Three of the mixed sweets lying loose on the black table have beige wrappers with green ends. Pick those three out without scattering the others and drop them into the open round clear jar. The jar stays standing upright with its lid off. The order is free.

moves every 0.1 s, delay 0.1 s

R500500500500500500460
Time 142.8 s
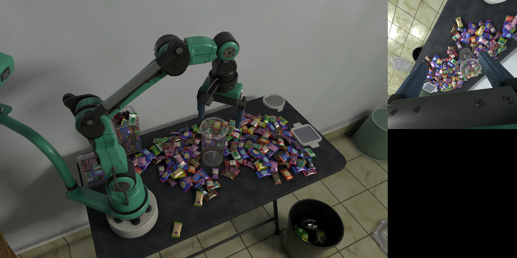C546 R516615369500600500406500534076

R499507501499500500460
R497517502498499500460
R495531503496498500460
R493543503493496501479
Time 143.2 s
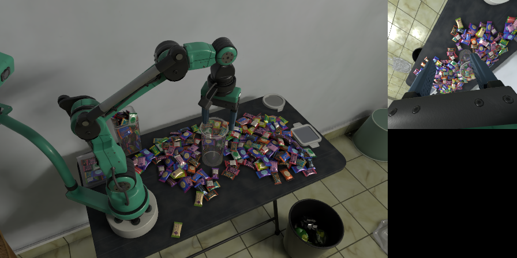C546 R515622370500600497405501533036

R491552504490495501500
R490554504489495501500
R491554504489495501500
R491554504489495501500
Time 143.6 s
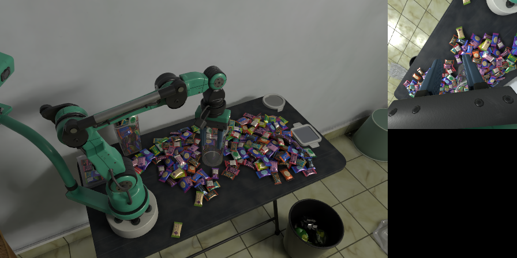C546 R511644372500598482403504525030

R491555505489495502500
R491555505489495502500
R491554504489495502500
R491552504490495502500
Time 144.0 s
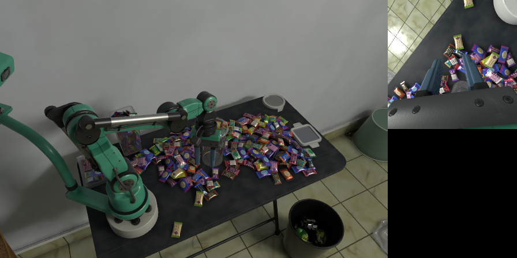C546 R508666373499594467402506518030

R491545503492496502500
R493533503495498501500
R496520502498499501500
hold
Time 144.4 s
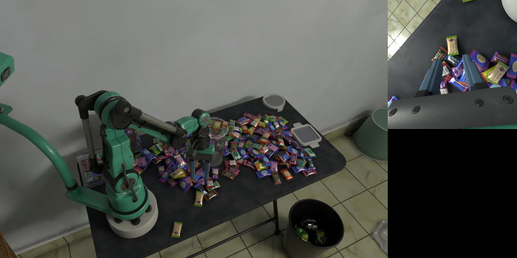C546 R505680375499591459401505513030

R500502500
hold
hold
R500505498
R501514495
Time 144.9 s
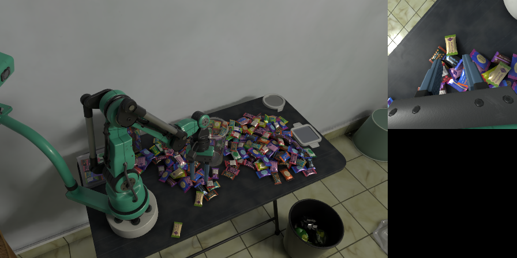C546 R505681375499591459401505513030

R502522492
R502526490500500500497
R501524490
R500519492
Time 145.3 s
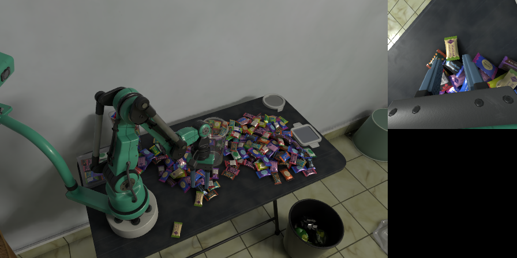C546 R506690371499591459401505513030

R499510496
R499504498
hold
R500500500500500500473
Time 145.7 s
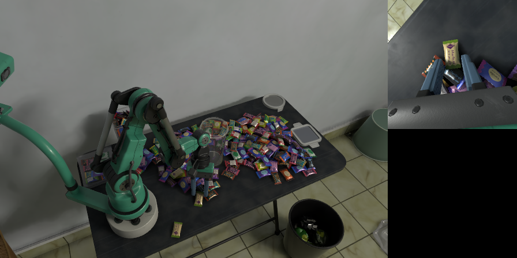C546 R505694369499591459401505513027

hold
hold
hold
R500496501
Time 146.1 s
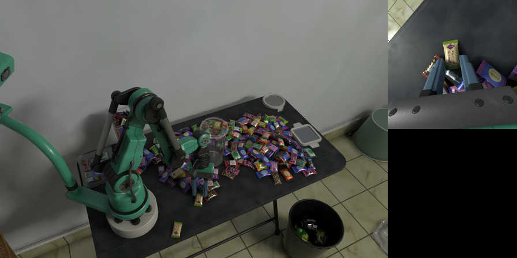C546 R505694369499591459401505513022

R500491501500501500500
R500486500500506498500
R498482497499512495500
R496481492499523491500
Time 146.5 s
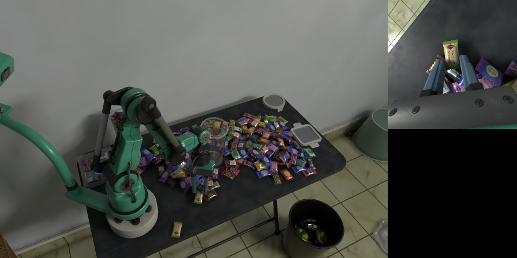C546 R505690370498591459402507518022

R493482487498533488500
R491485484497543485500
R489487482496549483500
R487490480495552482500
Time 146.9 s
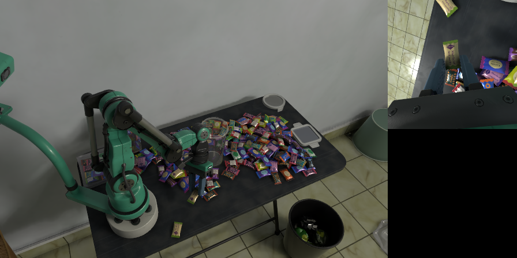C546 R502682363493591458432527569022

R486492478494553481500
R486494477492554480500
R486496477491554481500
R486497477490554481500
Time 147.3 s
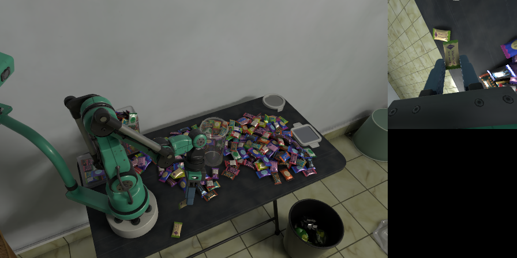C546 R496680354485589458506544590022

R486498478489553481500
R486499478488552480500
R487500479487551481500
R488500480486553480500
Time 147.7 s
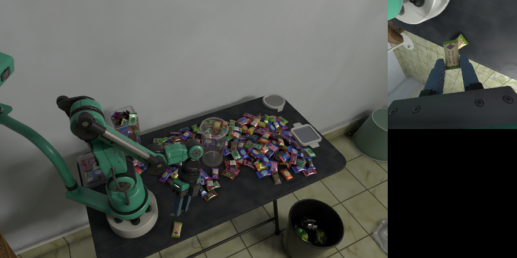C546 R491679346479588457568545559022

R489501482485551480500
R490502483484550479500
R491503485484548480500
R493504488485543482500
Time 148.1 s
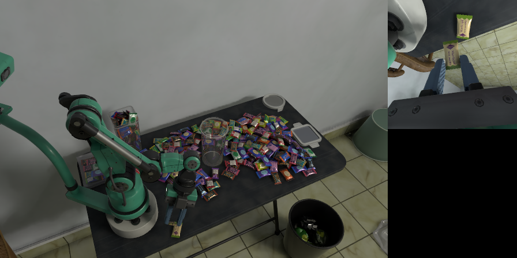C546 R486680338472586457596521480022

R494505492488535485500
R496505494490528488500
R498503496493519491500
R499502498496510495500
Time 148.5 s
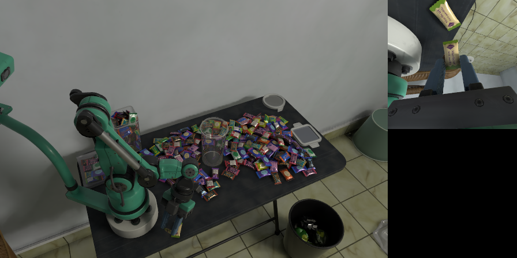C546 R485682335469585457581499441022

hold
R500500500500501500500
hold
hold
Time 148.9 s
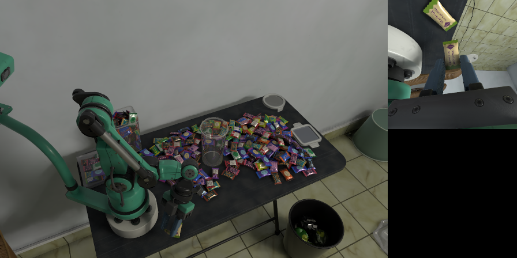C546 R485682335469585457579497439022

R501503499502493502500
R503507498504487504500
R503509497505483505500
R503509498505484505500
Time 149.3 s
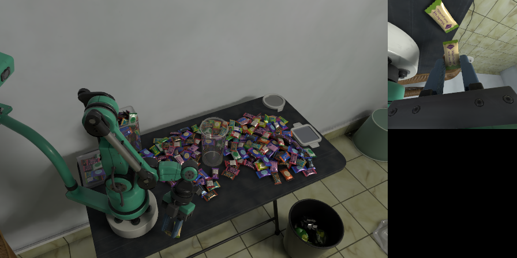C546 R485684334472585456587504451022

R502506500504490503500
R502504503503497501500
R501503504503500499500
R501503505503500499500
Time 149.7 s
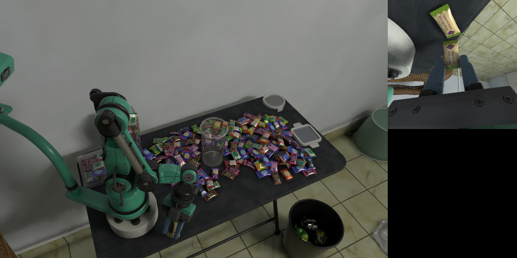C546 R486686334473587458591508459022

R501502505503500499500
R502502505503501499500
R502502506504501499500
R502502507505500498500
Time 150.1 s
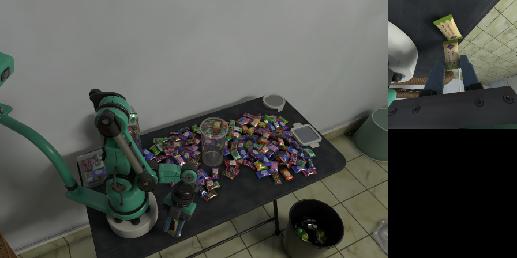C546 R487687336474589462591508459022

R502502507505500498500
R502501507505500499500
R502500506504501499500
R501500506503501499500
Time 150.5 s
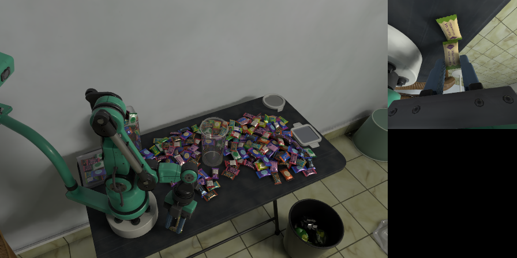C546 R487688339476592468591510460022

R501501504503500499500
R501501503
hold
hold
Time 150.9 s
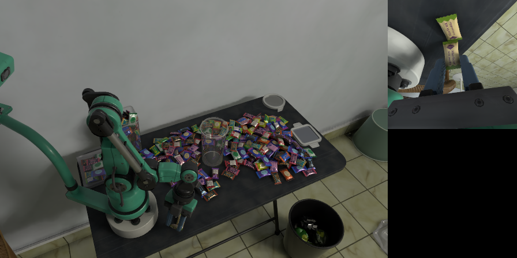C546 R488688341477593471591510460022

hold
R500497499499499500500
R501495498497498500500
R503496495497496500500
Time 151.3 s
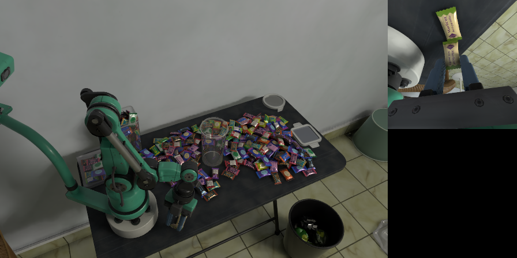C546 R488687341477593470591510460022

R504500492498495500500
R503503494499495500500
R501505498
R500504502501500499500
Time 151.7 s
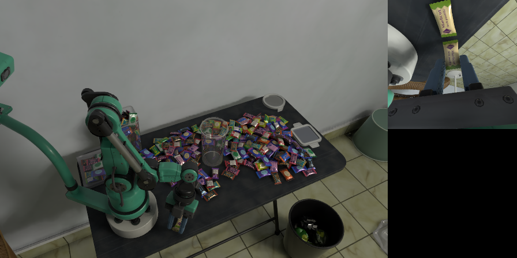C546 R489688339479592466594508466022

R500502504501504499500
R498501506500510498500
R496501507499516497500
R495500508498519496500
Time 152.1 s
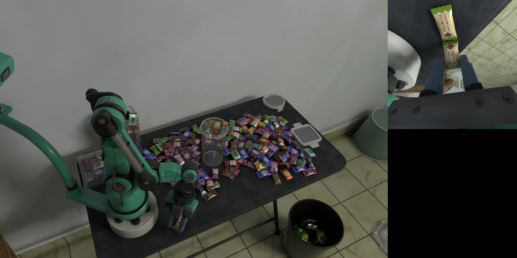C546 R489688340478592468590506457022

R496500509497519496500
R497500509498519497500
R497500508500520498500
R498500508501521499500
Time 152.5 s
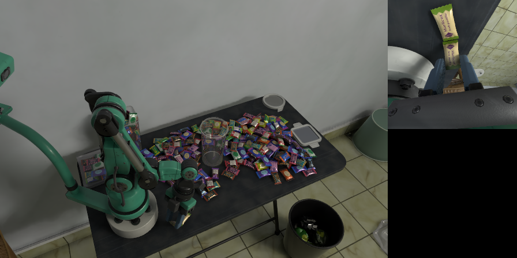C546 R487688344474593473573501432022

R499500508500521499500
R500500509500520500500
R500500509500520500500
R501500509500520500500
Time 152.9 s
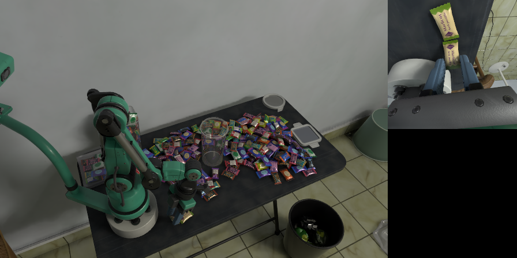C546 R486688348468593482551501414022

R502500509500519499500
R505500507500512499500
R508500504
R510500503
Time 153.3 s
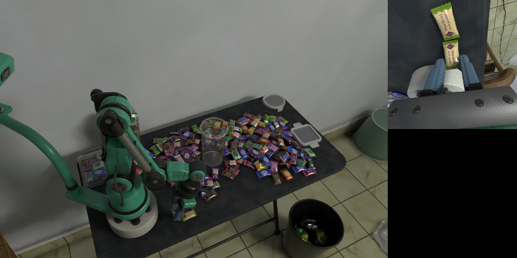C546 R488688350466593488534500406022

R511500504501500499500
R512500505
R513500505
R512500504500500499500
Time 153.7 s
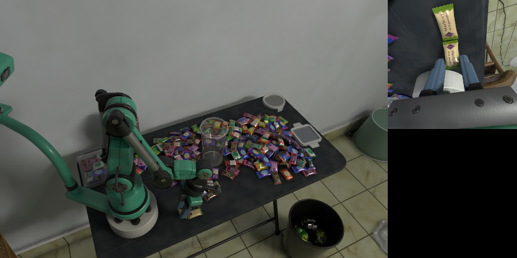C546 R493688352467594489534501406022

R511500503
R509501503
R506501502
R503500501
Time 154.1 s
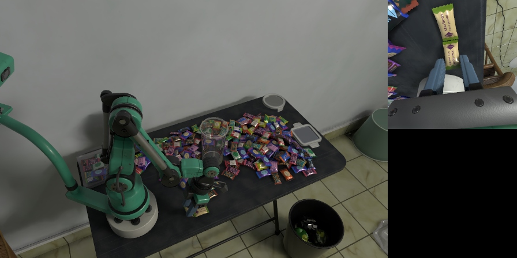C546 R497689354468594489534500406022

hold
hold
hold
R497492499
R496484500501498499500
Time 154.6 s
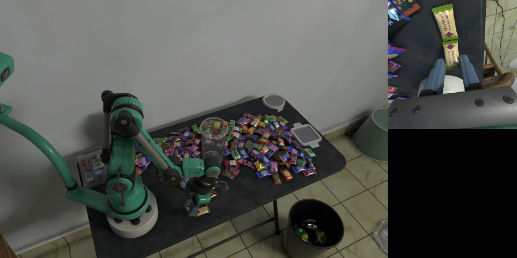C546 R497687354468594489534500406022

R499475505503492499500
R503471512506485499500
R506470518508478499500
R508472521510473498500
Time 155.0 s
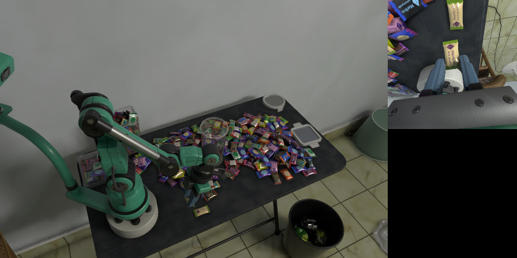C546 R497678357470595490547505412022

R509473522510470498500
R510474522510469498500
R510474523510469498500
R510474522509469497500
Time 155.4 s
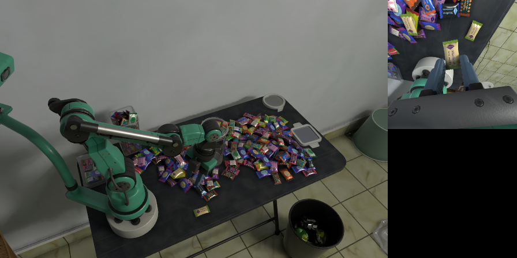C546 R501665367478597492583514445022

R510474521508469497500
R510474522508469497500
R510475523507469497500
R511477524506469496500
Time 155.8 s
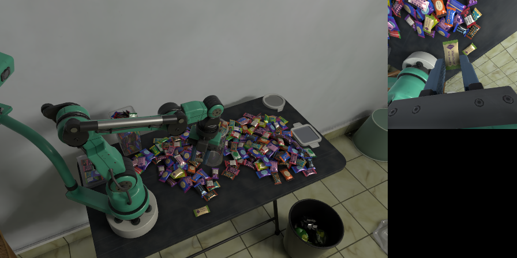C546 R505654376485599495598514488022

R512480527506469496500
R513483529506469496500
R514488531505469496500
R515492532504468496500
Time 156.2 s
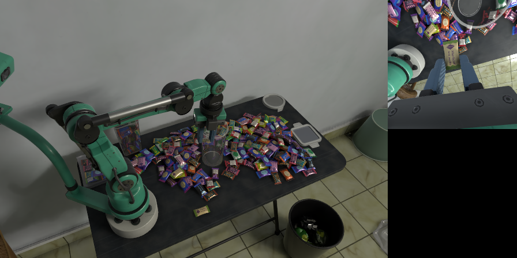C546 R510647386492600497596509527022

R514498533503470496500
R514501533503472496500
R512502529502479496500
R510502522502487497500
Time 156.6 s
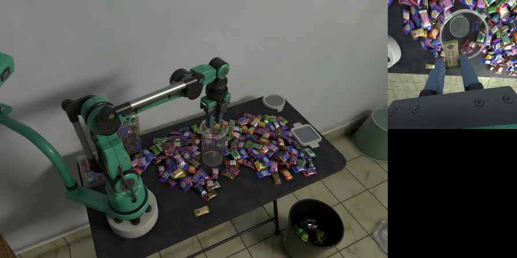C546 R515647400498600499577502564022

R506502513501493499500
hold
hold
hold
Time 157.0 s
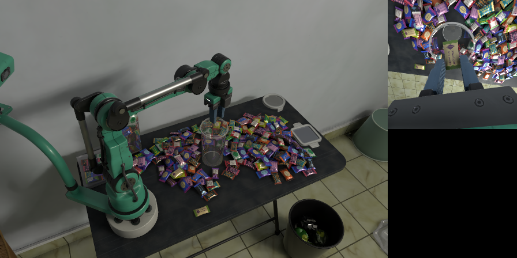C546 R517647405500600500570500571022

R499510500
R499520500
R500524501
R500521501500500500510
R500513501500500500508
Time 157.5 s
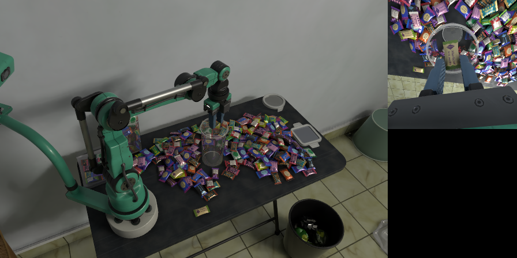C546 R517655405500600500571500571022

hold
hold
hold
hold
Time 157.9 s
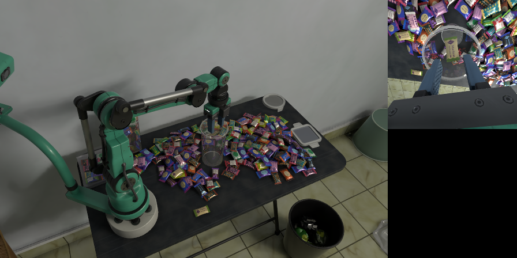C546 R517657405500600500571500571030

hold
hold
hold
hold
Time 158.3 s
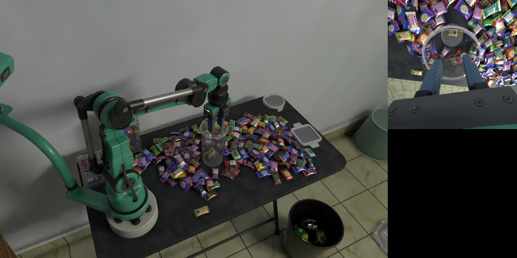C546 R517657405500600500571500571030

hold
R499491495500499500500
R498483489500497500500
R496483479500492501500
